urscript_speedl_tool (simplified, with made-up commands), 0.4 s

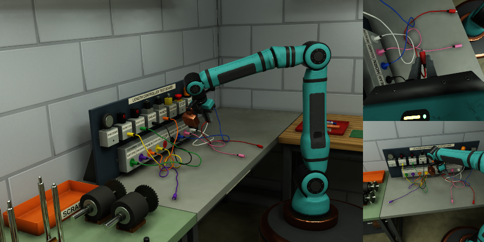R 109 488 1918, 31 86 41, 78 2 -62, 13. Camera 668, -1 25 97, 100 5 0

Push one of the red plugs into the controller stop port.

speedl(in_tool([-0.032, -0.184, -0.097, 0.78, -0.05, -1.25]), a=5)
rq_move(254)
